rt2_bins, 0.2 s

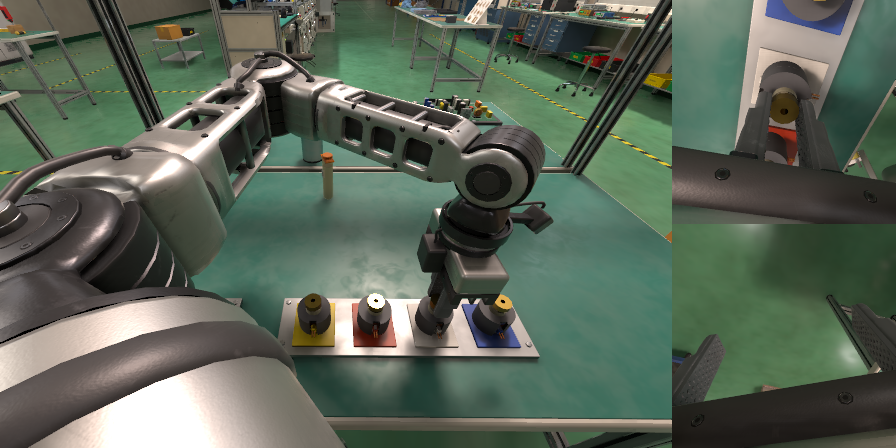R 250 -420 282, 0 1 -100, 20 98 1, 110. L 349 131 71, 0 0 -100, -66 -75 0, 22. Base. Head 49 41. Camera 95 63 404, 50 56 -66, 75 -66 0

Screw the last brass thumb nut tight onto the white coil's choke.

0 128 128 128 128 128 128 0 127 128 128 128 128 77 225 128 128 128 128 128
